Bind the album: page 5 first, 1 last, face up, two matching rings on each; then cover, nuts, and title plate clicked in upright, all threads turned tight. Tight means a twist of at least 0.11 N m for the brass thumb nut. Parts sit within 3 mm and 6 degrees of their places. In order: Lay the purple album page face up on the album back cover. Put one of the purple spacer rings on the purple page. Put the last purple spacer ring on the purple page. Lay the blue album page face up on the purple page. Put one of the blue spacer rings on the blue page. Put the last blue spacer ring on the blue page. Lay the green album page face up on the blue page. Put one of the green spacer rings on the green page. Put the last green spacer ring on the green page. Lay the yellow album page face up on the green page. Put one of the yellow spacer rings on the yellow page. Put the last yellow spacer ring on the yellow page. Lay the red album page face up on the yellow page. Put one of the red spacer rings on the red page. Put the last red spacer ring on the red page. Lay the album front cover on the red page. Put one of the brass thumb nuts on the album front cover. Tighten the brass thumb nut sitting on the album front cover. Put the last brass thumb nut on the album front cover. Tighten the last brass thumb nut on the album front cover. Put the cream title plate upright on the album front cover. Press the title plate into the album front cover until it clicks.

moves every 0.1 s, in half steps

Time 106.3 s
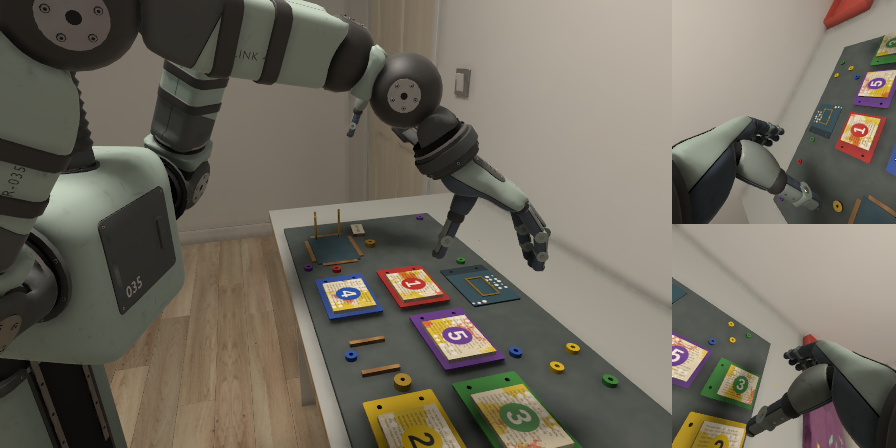C523 R540557355499600500599501486081t513490603i518589604m503590605r489590602e455494326 L518541459500600500401500513081t513510603i518411604m503411605r489410602e456488416

R496498498 L496498498
B499503501
B498510502
B496519505
B494529508
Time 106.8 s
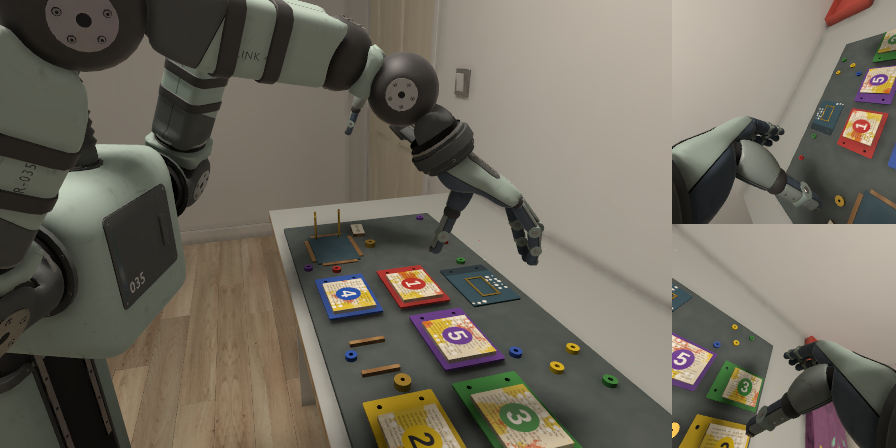C523 R540557361499600500599501487081t513490603i518589604m503590605r489590602e455494330 L517541464500600501401500512081t513510603i518411604m503411605r489410602e455488420

B492539510
R498498508 B490547512
B488553513
B487558515
B486562516
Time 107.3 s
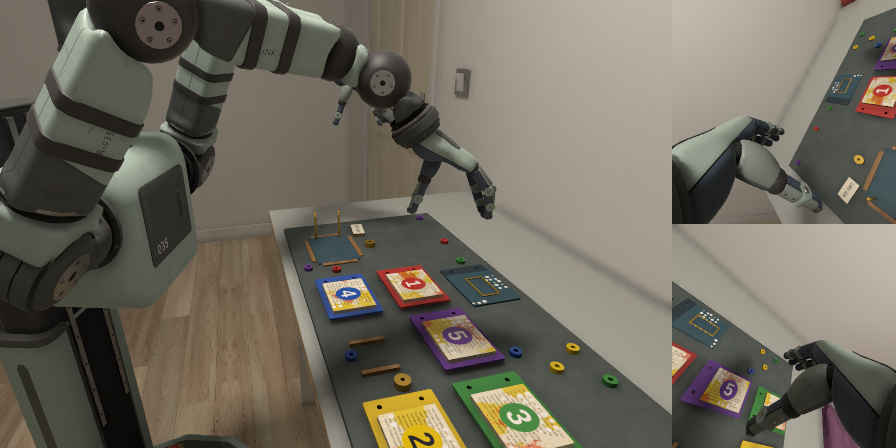C523 R538557395499600500600501492081t513490603i518589604m503590605r489590602e455494357 L510541498500600501400500508081t513510603i518411604m503411605r489410602e451488447

B486564517
L499500502 B486565517
B486564516
B487561515
B488557515
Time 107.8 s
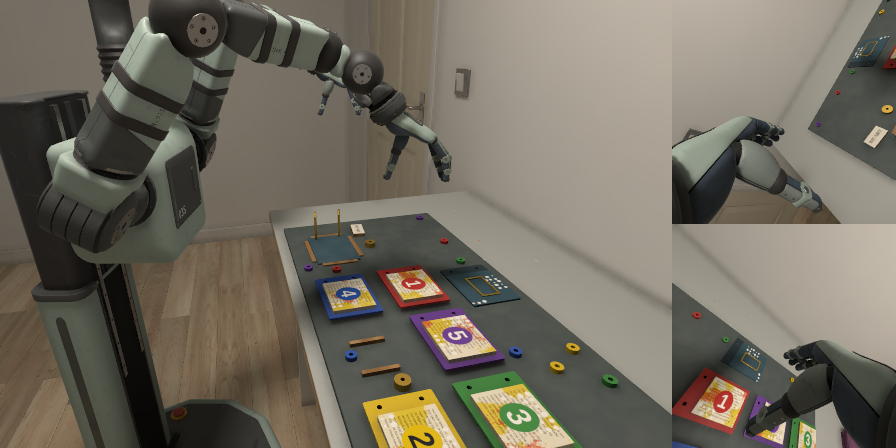C523 R533557437499600499600501498081t513490603i518589604m503590605r489590602e453494394 L500542538500600500400500502081t513510603i518411604m503411605r489410602e444488484

B489552514
B490545511
B492536509
B494527507
B496518505
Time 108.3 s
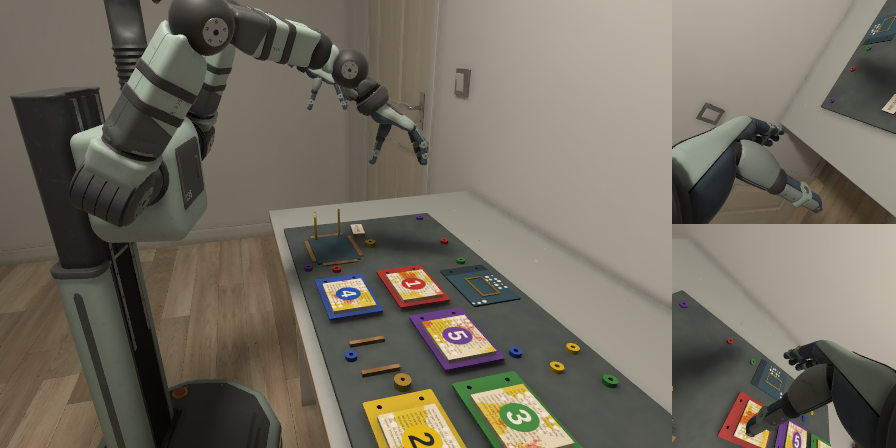C523 R529557462499600499600501502081t513490603i518589604m503590605r489590602e450494418 L492542562500600500400500498081t513510603i518411604m503411605r489410602e438488508

hold
hold
hold
hold
hold
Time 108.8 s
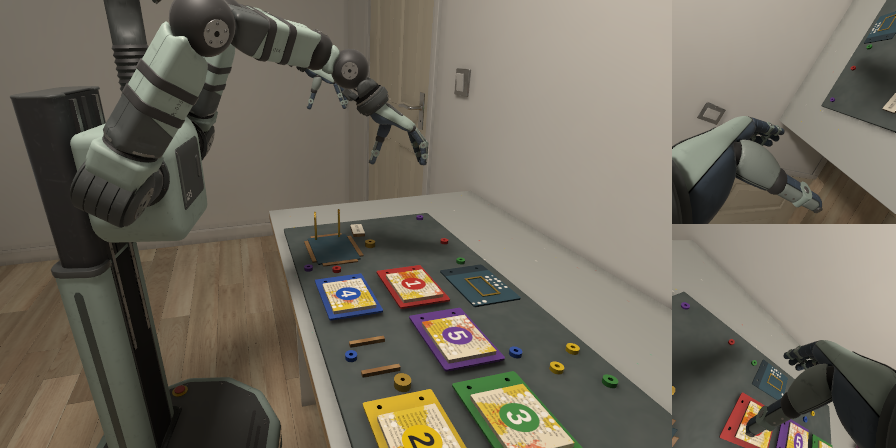C523 R530557462499600500600501502081t513490603i518589604m503590605r489590602e450494420 L492541562500600501400500498081t513510603i518411604m503411605r489410602e437488510

hold
hold
hold
hold
hold
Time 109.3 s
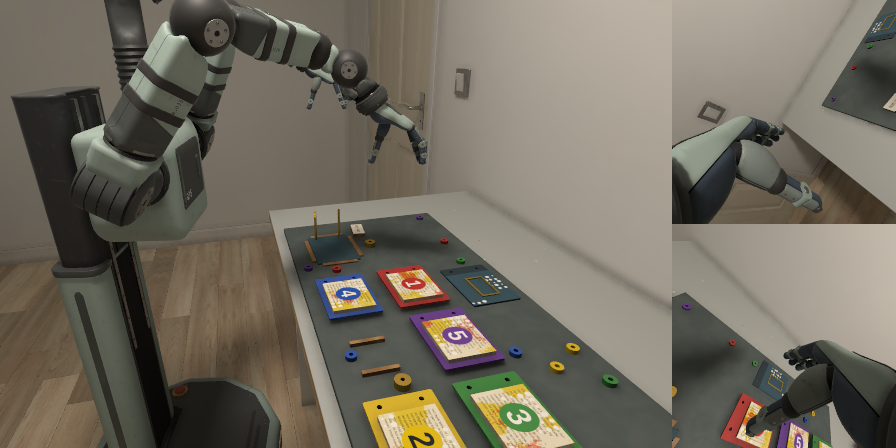C523 R529557463499600499600501502081t513490603i518589604m503590605r489590602e450494421 L492541562500600500400500498081t513510603i518411604m503411605r489410602e437488510

Rr500495501
Ri501500500m501500500r500472498
Ri502500500m502500500r501448478
Rr502454460
Rr501475458
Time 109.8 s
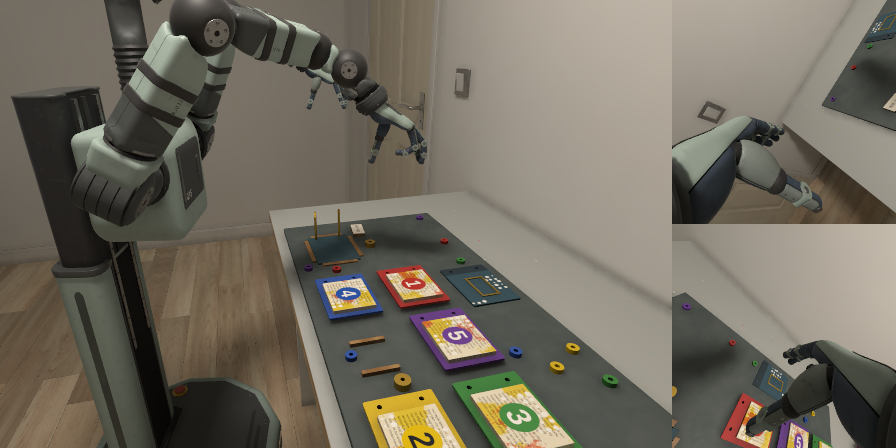C523 R529557463499600499600501502081t513490603i520589604m505590605r491536573e450494421 L492541563500600500400500498081t513510603i518411604m503411605r489410602e437488510

Rr501493477
hold
Rr500500496
R500502488
R504510468500498500500
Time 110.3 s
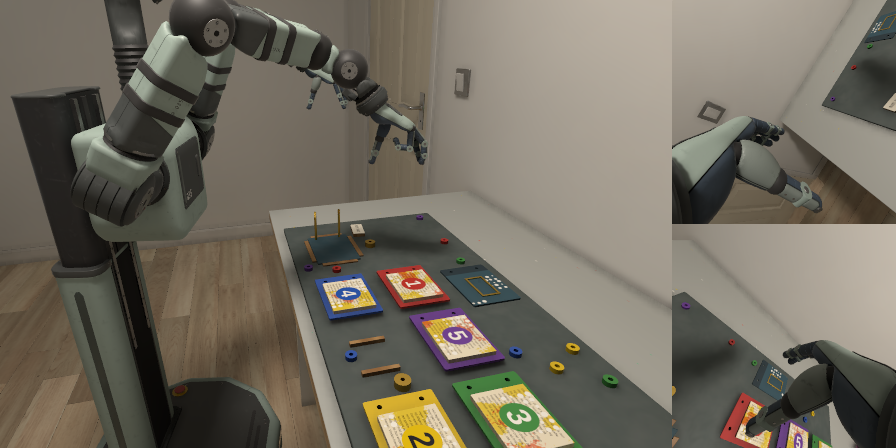C523 R530558462499600499600501502081t513489603i520589604m505590605r491534556e450494420 L492542563500600500400500498081t513510603i518411604m503411605r489410602e437488510

R510522444500496500500
R514538424501494498500
R518550412501492498500
R517556409500492500500
R517558409500492500500
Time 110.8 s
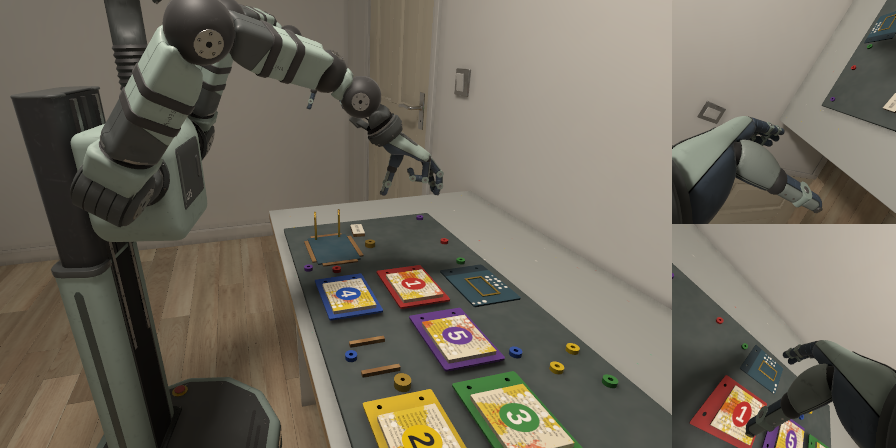C523 R534568444500600499600500507081t513489603i520589604m505590605r491534556e453496405 L492541562500600500400500498081t513510603i518411604m503411605r489410602e437488510

R519556410501492498500
R519558410501492498500
R517556409500492500500
R517558409500492500500
R519556410501492498500
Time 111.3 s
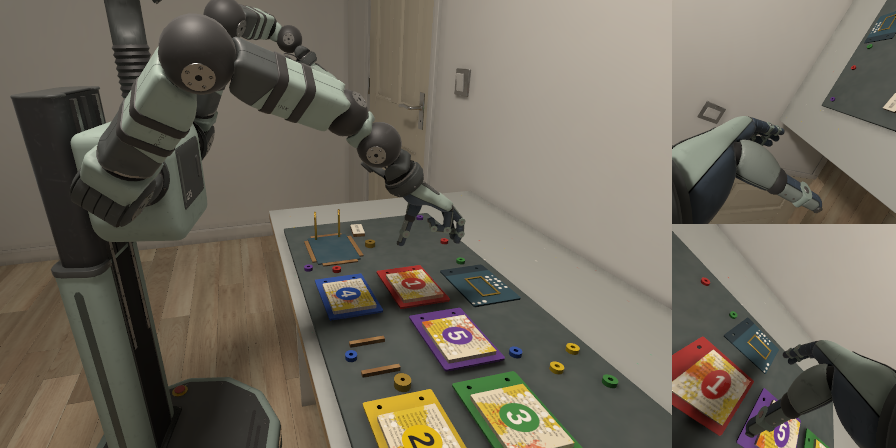C523 R539585418500600500599500515081t513489603i520589604m505590605r491534556e456504389 L492541562500600500400500498081t513510603i518411604m503411605r489410602e437488510

R519558410501492498500
R517556409501492498500
R518556412500492500500e512552452
R517554418500494500500
R513548430501496498500
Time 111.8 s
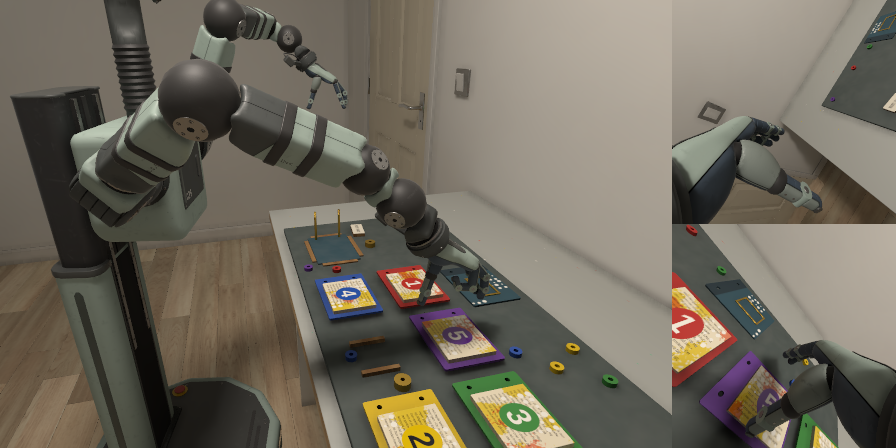C523 R544600396500600501598500522081t513489603i520589604m505590605r491534556e459516376 L492541562500600500400500498081t513510603i518411604m503411605r489410602e437488510

R510538448
R506526469498498499500
hold
R498502499500500500500
hold
